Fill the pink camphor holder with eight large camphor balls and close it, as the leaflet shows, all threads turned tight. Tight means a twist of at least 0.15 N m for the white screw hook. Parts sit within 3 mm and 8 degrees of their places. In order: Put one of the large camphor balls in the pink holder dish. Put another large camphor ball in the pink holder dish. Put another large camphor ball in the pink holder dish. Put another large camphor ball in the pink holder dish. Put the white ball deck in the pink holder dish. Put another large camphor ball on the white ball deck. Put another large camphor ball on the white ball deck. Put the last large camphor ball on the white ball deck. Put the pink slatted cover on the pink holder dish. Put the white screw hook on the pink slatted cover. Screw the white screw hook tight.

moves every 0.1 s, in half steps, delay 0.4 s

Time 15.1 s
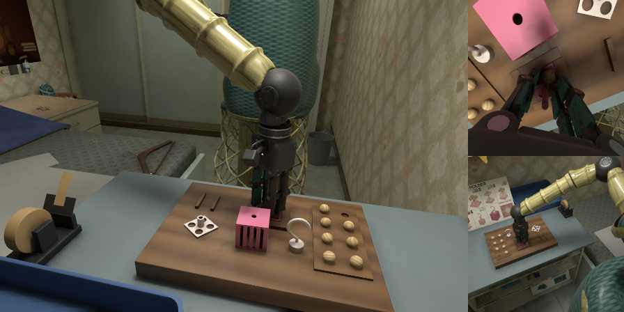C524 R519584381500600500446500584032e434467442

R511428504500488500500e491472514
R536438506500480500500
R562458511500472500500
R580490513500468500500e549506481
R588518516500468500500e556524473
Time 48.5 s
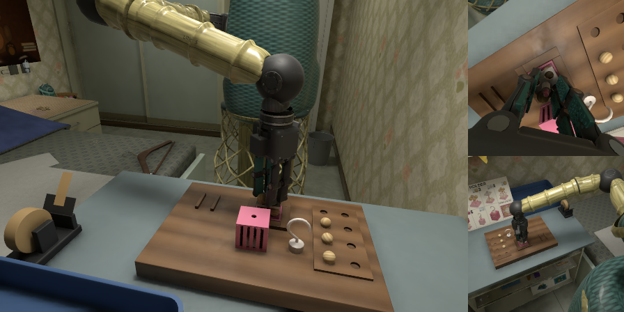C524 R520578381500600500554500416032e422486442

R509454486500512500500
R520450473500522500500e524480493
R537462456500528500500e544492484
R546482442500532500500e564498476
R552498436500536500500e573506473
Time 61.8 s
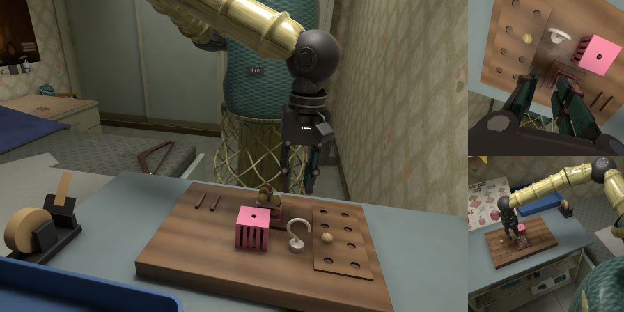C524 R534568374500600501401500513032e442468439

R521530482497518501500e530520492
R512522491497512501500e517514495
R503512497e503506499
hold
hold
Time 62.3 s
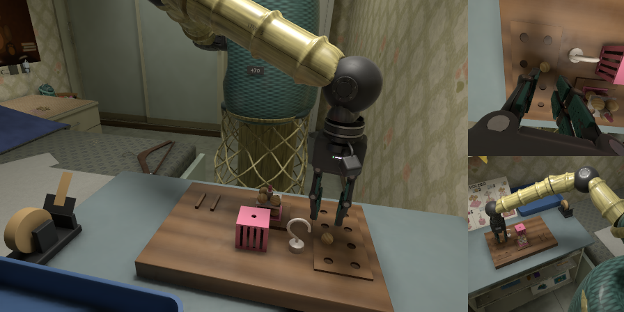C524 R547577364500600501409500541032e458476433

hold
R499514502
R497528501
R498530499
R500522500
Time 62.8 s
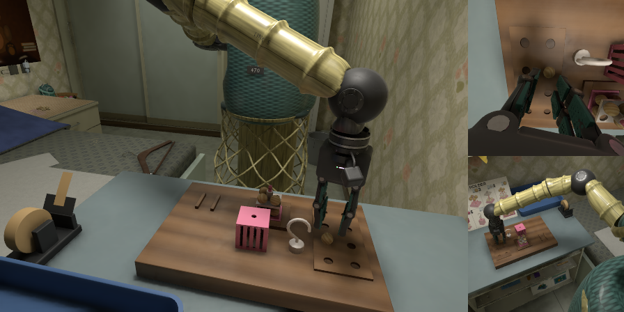C524 R548581363500600500411500546032e461478432

hold
hold
R500500500
hold
hold
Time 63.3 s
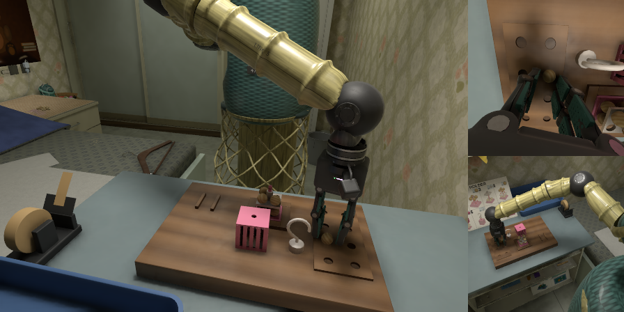C524 R548586363500600500411500546032e462481432

hold
R500500500500500500485
hold
hold
hold
hold
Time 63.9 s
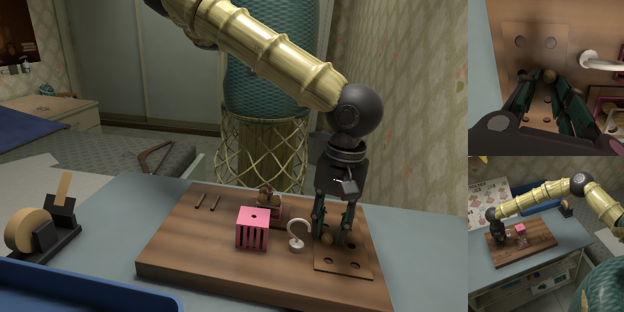C524 R548587363500600500411500546032e462481432

hold
R500490500
R500474500e492490504
R496452505500506500500e487476506
R492432510500518500500e483454513
R481424525501528498500e470438519
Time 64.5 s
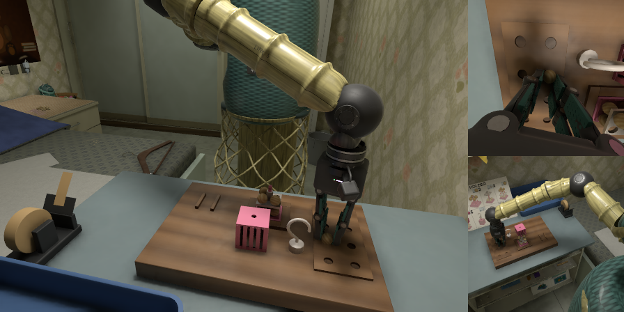C524 R548587363500600500411500546020e462481432

R465434545503532499500e455432527
R450452559502534501500e443436531
R442474569502536501500e438442533
R444494569502534501500e443454531
R451512561502530501500
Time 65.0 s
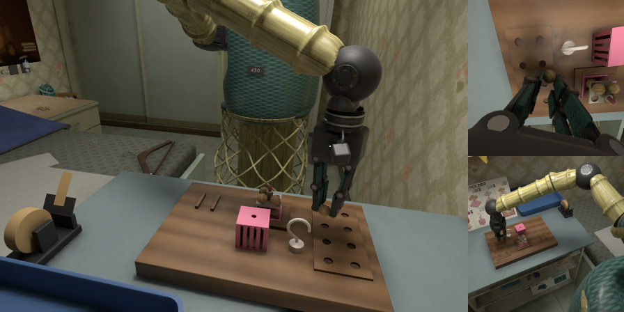C524 R545571367500600499419501559020e457471435

R463524546502524501500
R478526526503516499500
R490520511502510501500
hold
hold
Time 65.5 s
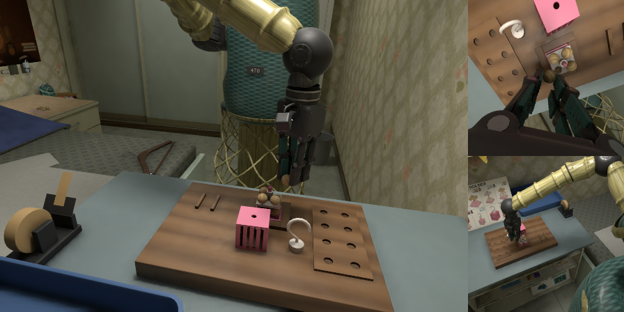C524 R531568384500600499441501581020e442456443

hold
R496516499
R495532496e496522492
R497532497
R498524499
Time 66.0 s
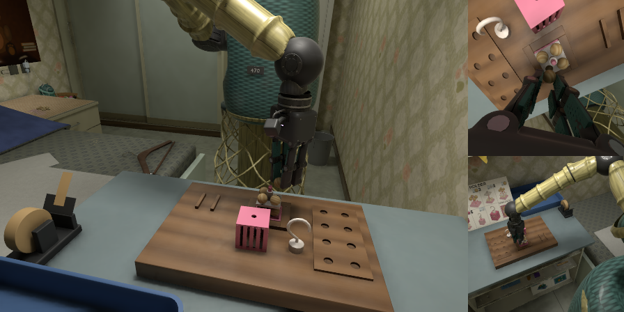C524 R529571386500600500446500584020e441455444

hold
hold
R500500500
hold
hold
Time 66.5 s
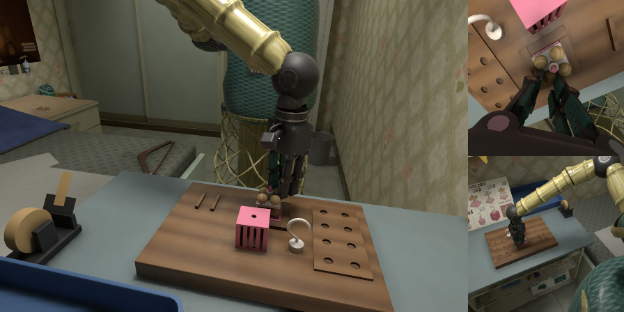C524 R528578386500600500446500584020e441459442

hold
R500500500500500500540
R500500500500500500540
R500500500500500500540
R502500501500500500523
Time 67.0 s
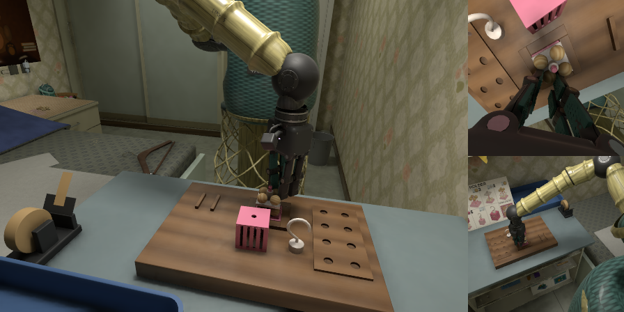C524 R528578386500600500446500584020e441459442

hold
hold
R500492500
R498482499500496500500
R494474494500488500500
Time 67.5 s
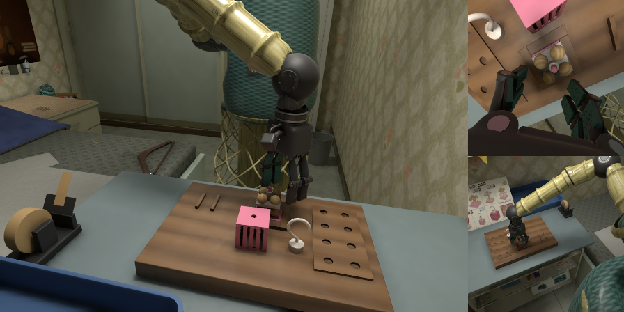C524 R528578386500600500446500584069e441459442

R487472483500478500500e480504503
R481474470500472500500e476514502
R477480464500468500500e478516501
R473484461500464500500e479520499
R472488458500464500500e482520498
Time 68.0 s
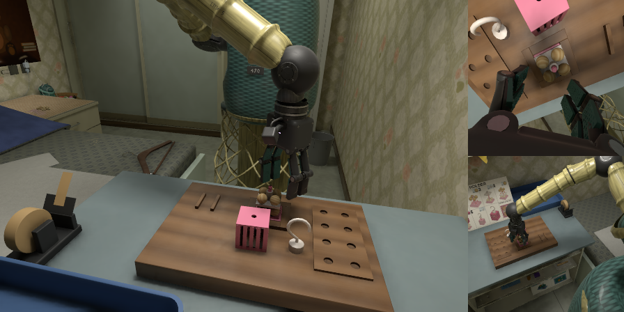C524 R527574385500600500440500580070e440458443

R472494458500466500500e486522497
R471496456500466500500e486524497
R470500458500466500500e489524496
R472504460500466500500e489526496
R475508462498466499500e492530493
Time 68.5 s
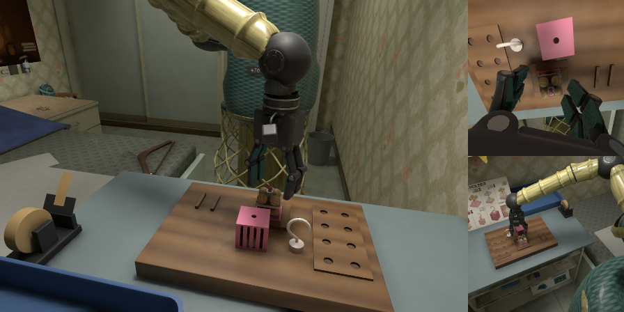C524 R519569373500600500416500554069e433464443

R478512465497470501500e496526494
R485518478499478502500
R491516488500484500500
R498510495498490499500
hold
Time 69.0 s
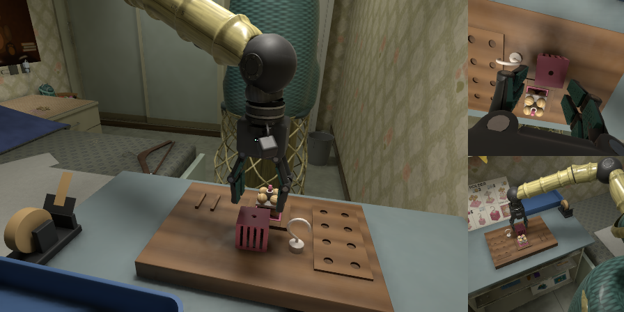C524 R512570363501600500404500528069e431470442

R500502500
R500500500
hold
R500508500
R499524497
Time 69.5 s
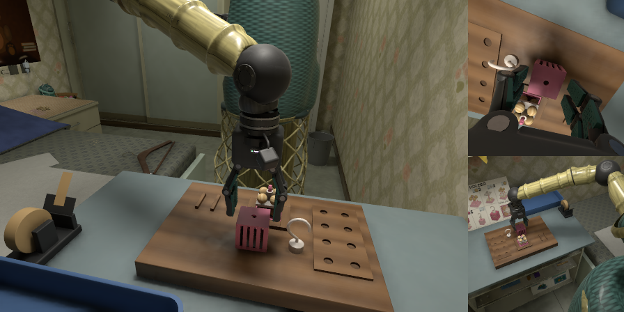C524 R510573360500600500401500517070e431474441

R499534496500498500500
R501530498e500522494
R500518500
R500508500
hold
hold
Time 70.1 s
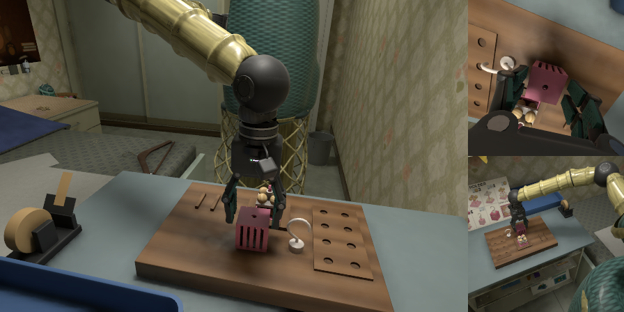C524 R510578360500600500401500517069e431476440

hold
R500498500500500500483
hold
hold
hold
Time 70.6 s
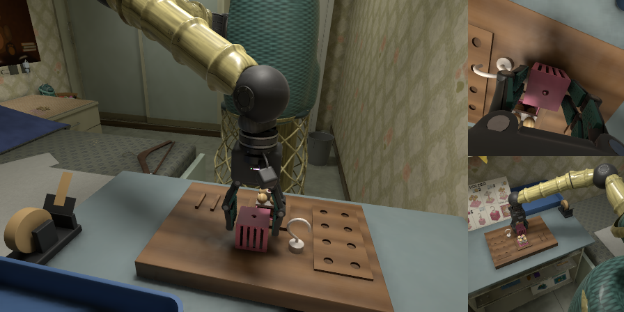C524 R510580360500600500401500516070e431478439

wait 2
R500494500
R500484500500496500500
R499476502500486500500
R501472503500476500500
R503472503500470500500e494492504
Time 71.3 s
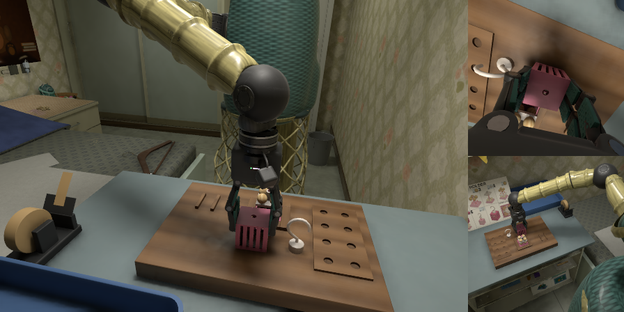C524 R510580360500600500401500516057e431478439

R502472505500466500500e492496504
R504470508500464500500e490496505
R505470510500464500500e492494504
R504472512501464503500e496488505
R506472513500464500500e494490504
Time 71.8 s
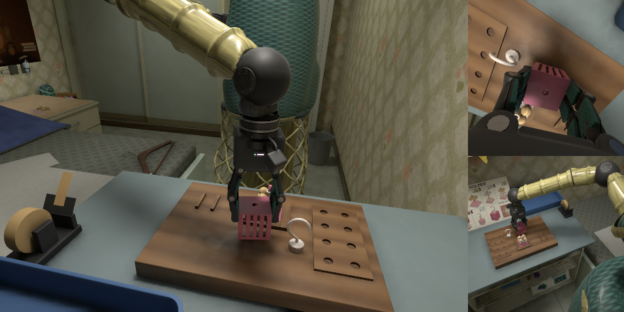C524 R510573360500600500400500497057e430475440

R509474516500464500500e492492506
R509476518500464500500e492494506
R509478518500464500500e492494506
R510478520500464500500e492492506
R511482523500464500500e492496504
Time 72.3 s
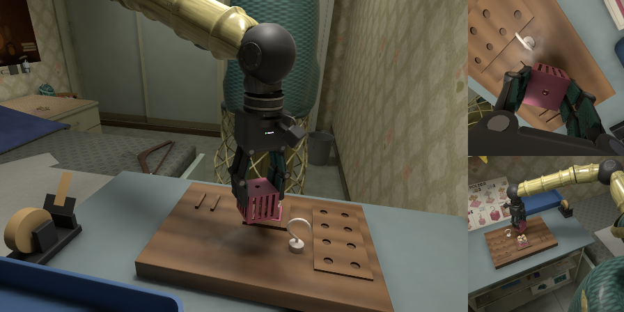C524 R512565363500600500407500462057e428473442

R511484523502464501500
R510486525502464501500
R512486525500464500500
R512488525500466500500e490500505
R512492527500466500500e490504503
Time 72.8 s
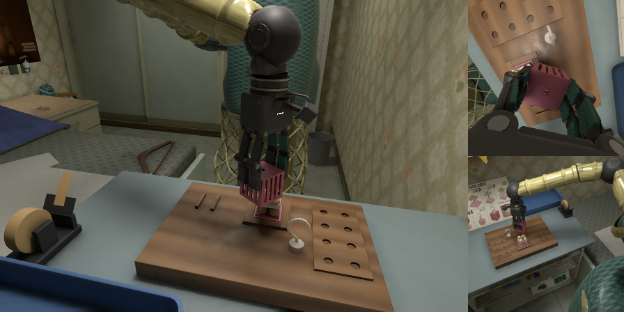C524 R514560369500600500426500433057e425471444

R513500528500464500500e493504502
R514504526500464500500e496506501
R511510523502466501500e496510499
R507516515502470501500
R504524508501478498500
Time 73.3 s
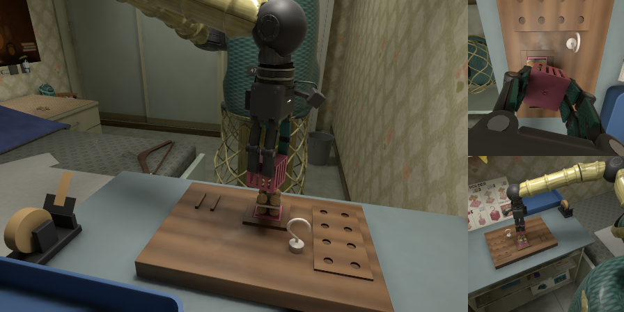C524 R517557376500600500453500412057e423470445

R502530505
R501522503500498500500
R500510500
hold
hold
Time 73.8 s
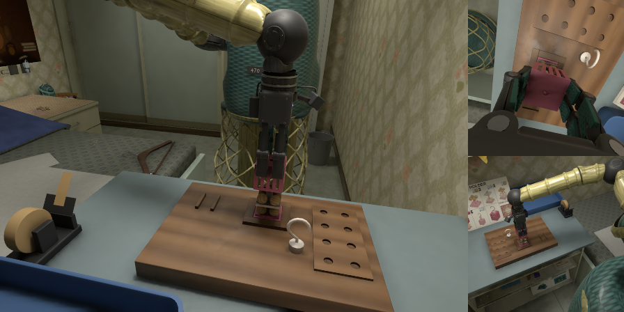C524 R520562380500600500478500402057e422473444

hold
R504502501500498500500
R506504502
R504508501
R500510500e499510497
R500510500e496512499
